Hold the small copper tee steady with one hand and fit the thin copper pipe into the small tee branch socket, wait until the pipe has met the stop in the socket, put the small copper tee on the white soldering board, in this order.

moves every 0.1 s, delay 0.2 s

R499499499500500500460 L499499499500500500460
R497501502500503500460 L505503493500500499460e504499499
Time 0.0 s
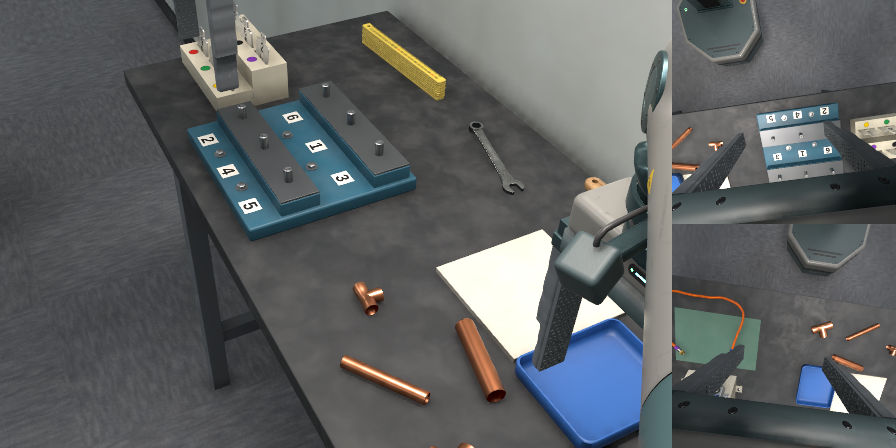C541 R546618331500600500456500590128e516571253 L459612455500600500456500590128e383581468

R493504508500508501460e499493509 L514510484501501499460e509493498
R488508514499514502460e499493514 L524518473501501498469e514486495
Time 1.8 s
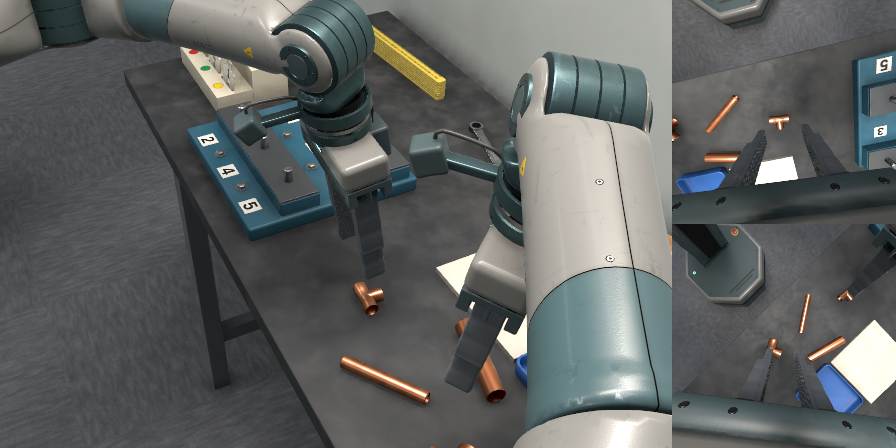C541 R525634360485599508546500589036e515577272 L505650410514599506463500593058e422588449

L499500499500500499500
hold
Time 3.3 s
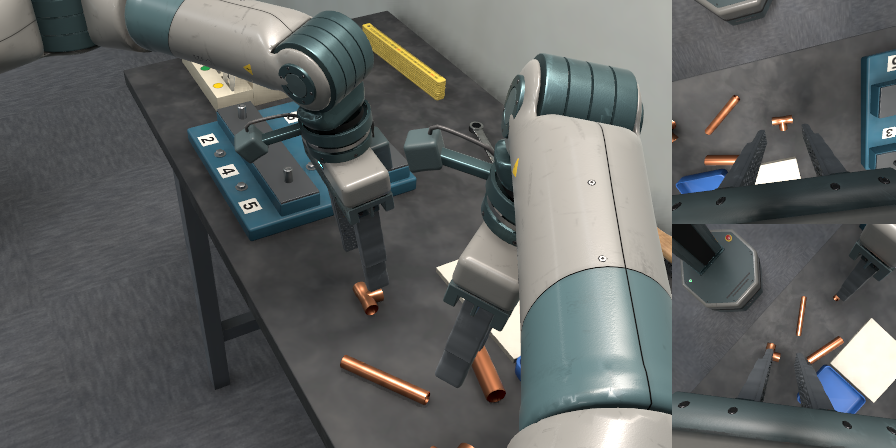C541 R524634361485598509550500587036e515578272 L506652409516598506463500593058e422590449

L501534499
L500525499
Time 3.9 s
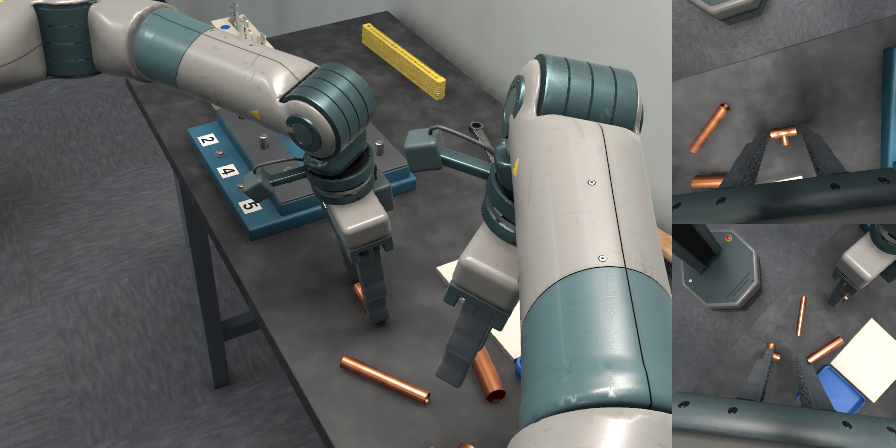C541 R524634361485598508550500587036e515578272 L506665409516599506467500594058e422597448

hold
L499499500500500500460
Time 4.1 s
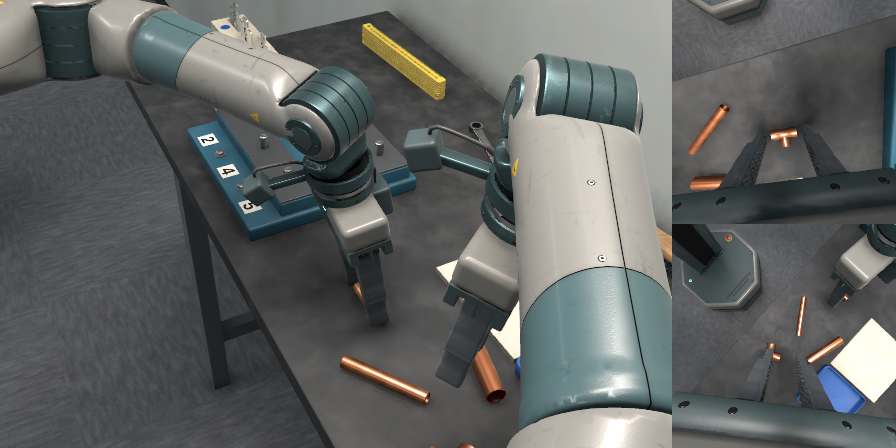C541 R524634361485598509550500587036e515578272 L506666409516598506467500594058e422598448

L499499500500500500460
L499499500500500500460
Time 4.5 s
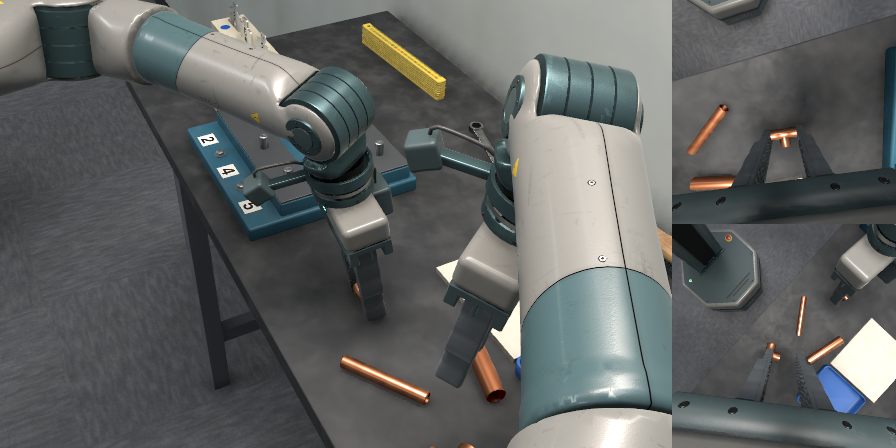C541 R524634361485598509550500587036e515578272 L506666409516599506467500594039e422598448

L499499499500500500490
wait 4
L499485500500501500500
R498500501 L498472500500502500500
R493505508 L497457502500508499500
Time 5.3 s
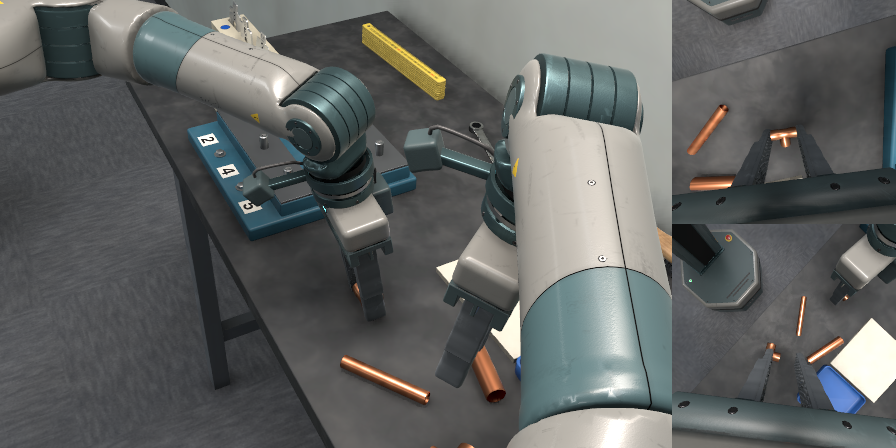C541 R524634361485598509550500587036e515578272 L506666409516599506467500594040e422598448

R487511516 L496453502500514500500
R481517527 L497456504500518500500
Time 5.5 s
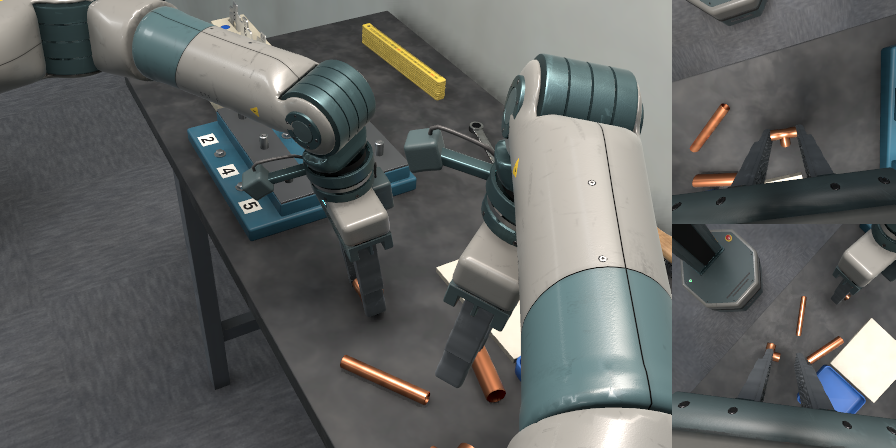C541 R524634361485598508550500587036e515578272 L506662409516599506467500595040e422596449

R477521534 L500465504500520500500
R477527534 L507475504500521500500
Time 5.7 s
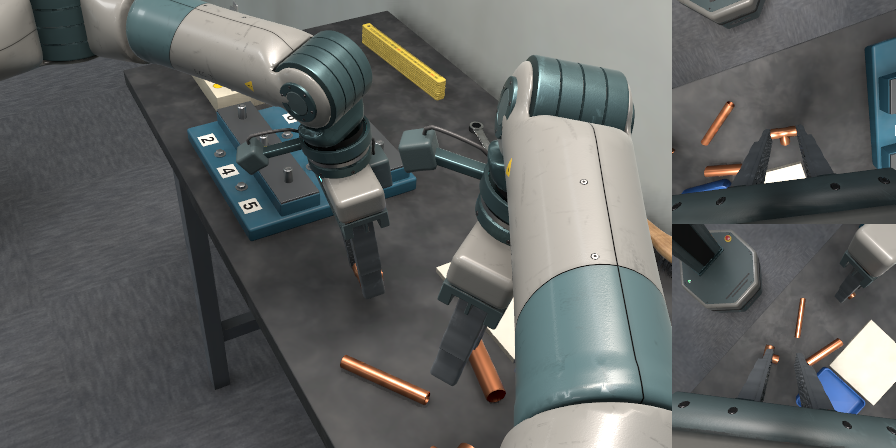C541 R523636363485598509550500587036e515578274 L506655409517598504474500596040e421592450

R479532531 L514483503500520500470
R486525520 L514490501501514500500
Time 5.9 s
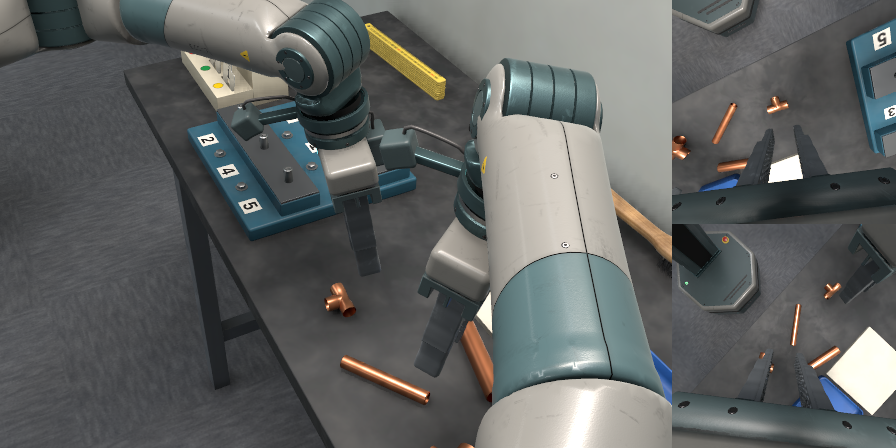C541 R519639368485598508550500587036e514580279 L506649410517598503485500599030e420589450

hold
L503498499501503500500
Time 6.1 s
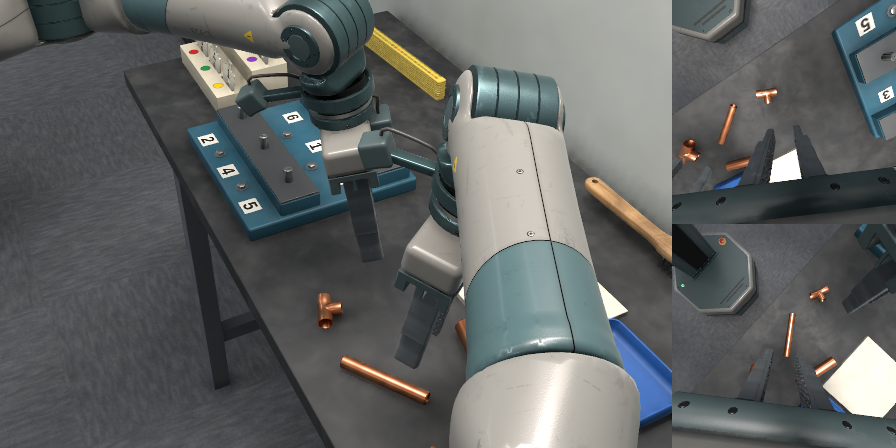C541 R516644374485598508550501587036e513583284 L508645411518598500497500600018e421587450

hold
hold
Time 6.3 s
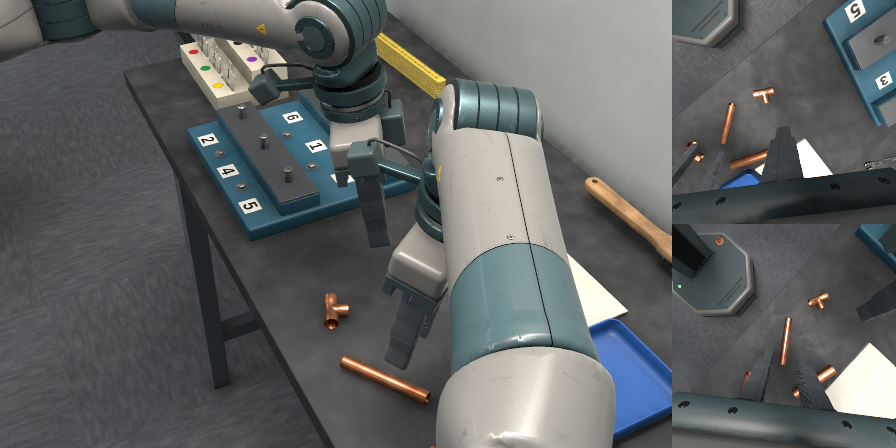C541 R514648376485598508550501587036e513585286 L510645411517598499503500600000e422587449

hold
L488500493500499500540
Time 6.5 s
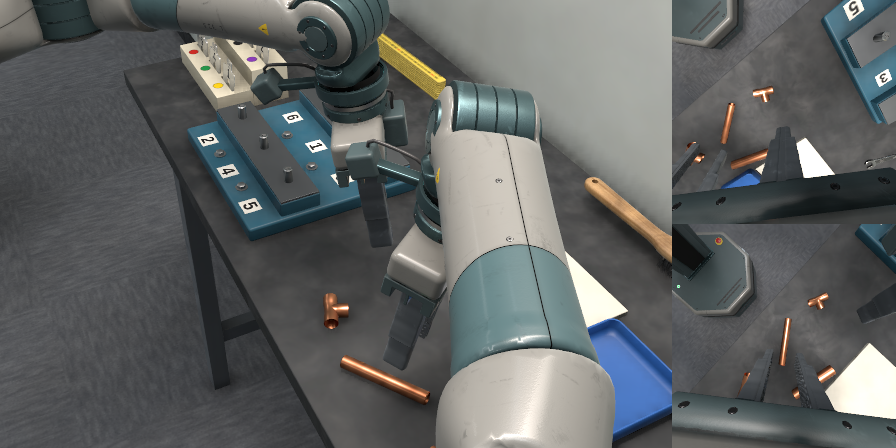C541 R514648376485598508550500587036e513585286 L510644411517598500504500600000e422587449

L476501487500498500540
R499499499 L464505481500496500540
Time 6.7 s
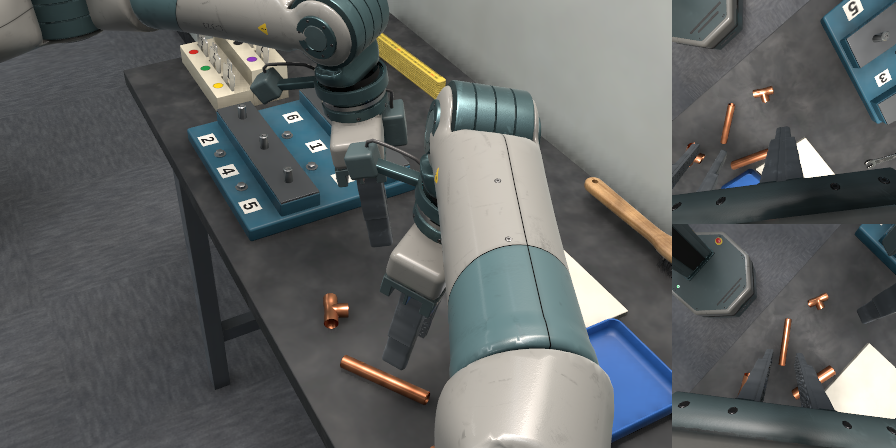C541 R514648376485598508550500587036e513585286 L510644411517598500504500600000e422587449

R498499500 L460509479500495500519
L468517483
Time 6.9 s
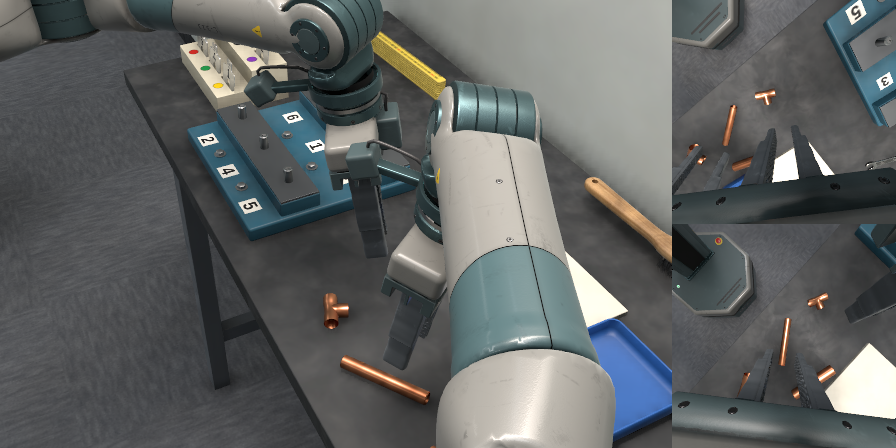C541 R514648376485598508550500587036e513585286 L507645409517598500503500600039e421587450

R499499500 L480521489
L491517495499499500500
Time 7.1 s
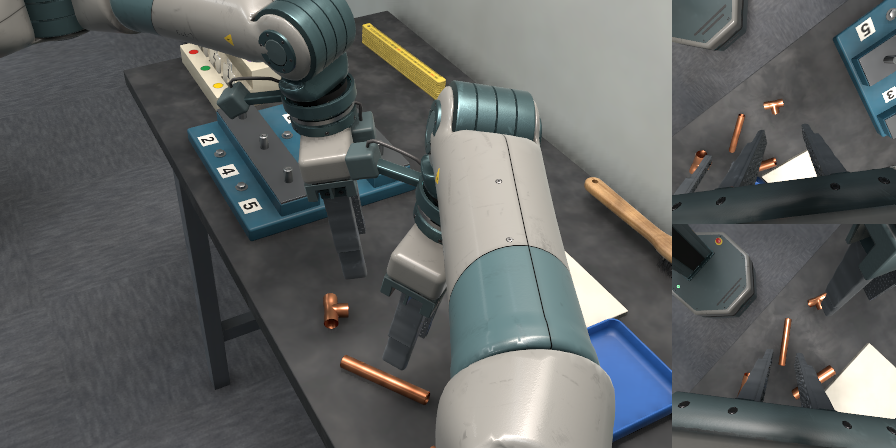C541 R514648376485598509550500587036e513585286 L501646406518598501500499600058e418588452

L497509498
hold
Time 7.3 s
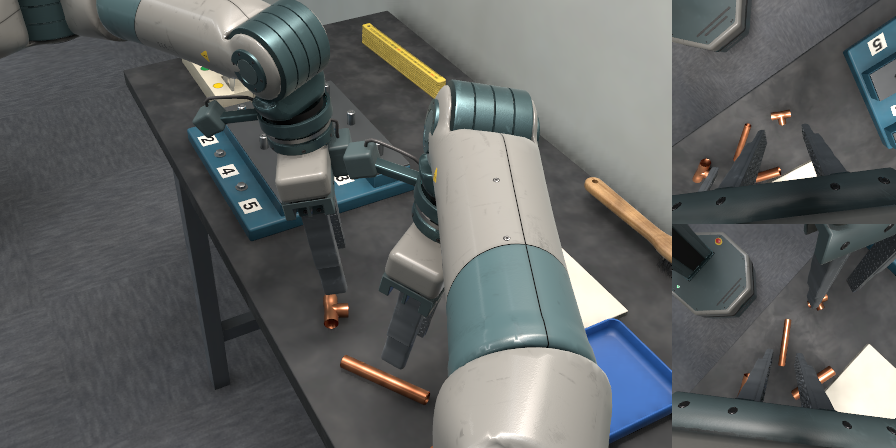C541 R514648377485598509550500587036e513585286 L497649404518598501498499600058e416590453

hold
hold
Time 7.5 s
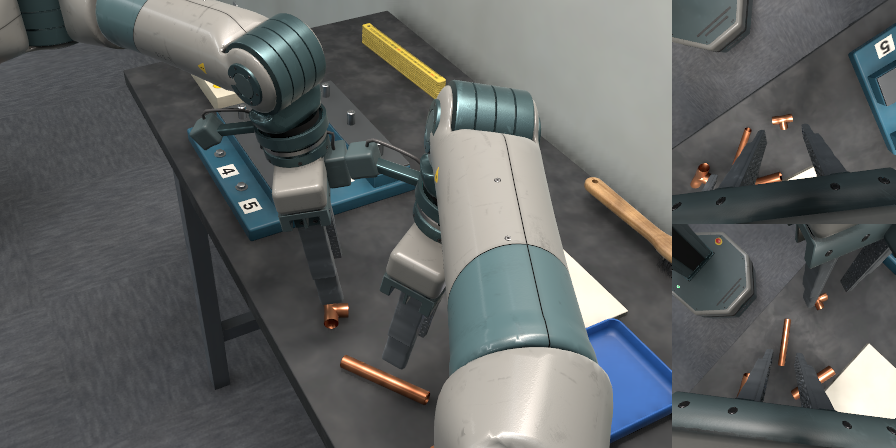C541 R514648377485598508550500587036e513585286 L496652404518598500498500600058e416591454

hold
L500512498500498501500
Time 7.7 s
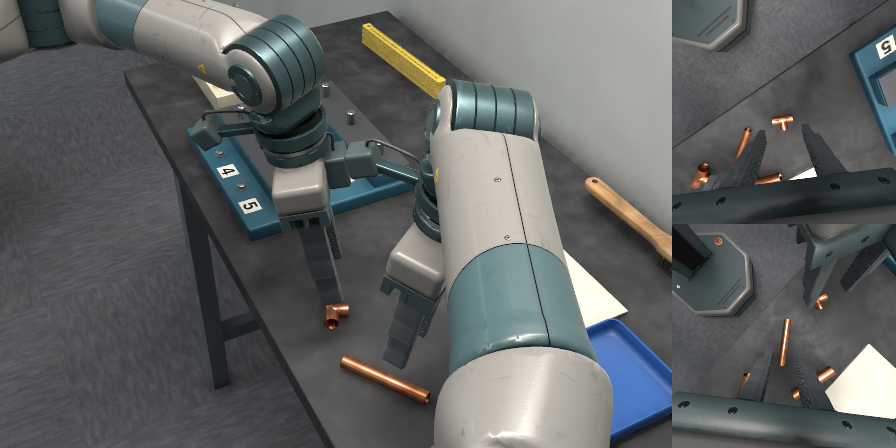C541 R514648377485598508550500587036e513585286 L496652404518598500498500600058e415591454

L500525497500497501500
L500535497500497501500
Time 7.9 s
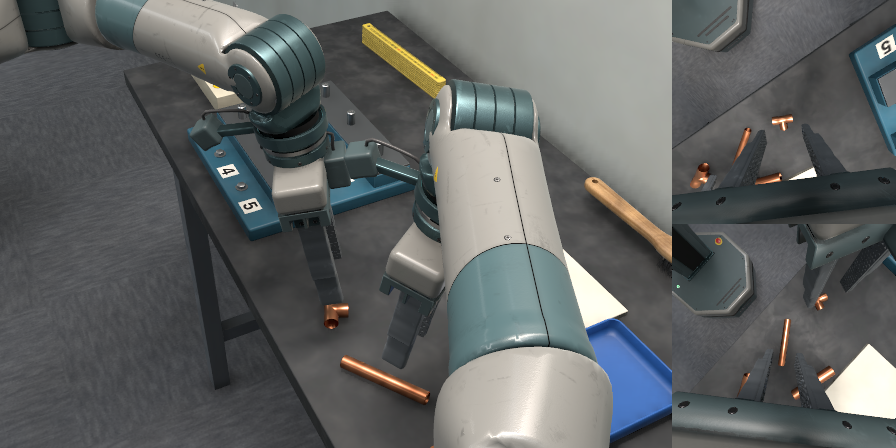C541 R514648377485598509550500587036e513585286 L496652404518598500498500600058e415591454

L500534498501498500500
L499526499
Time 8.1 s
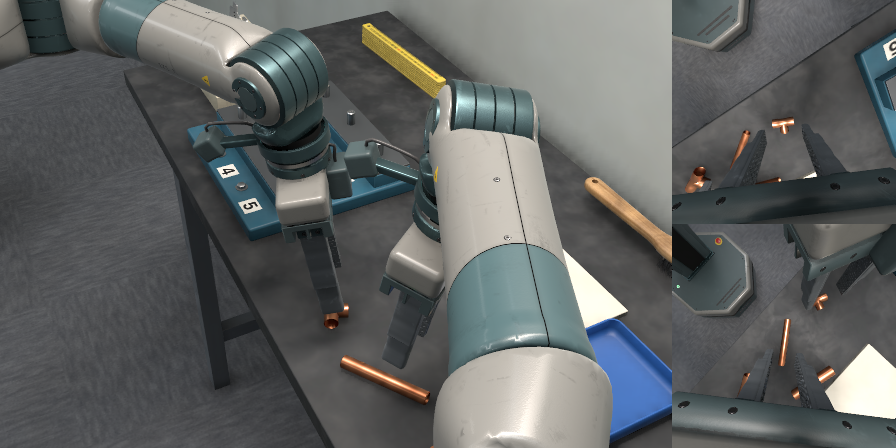C541 R514648377485598509550500587036e513585286 L496657403517599500496500600058e416593453

L499516499
L499507499
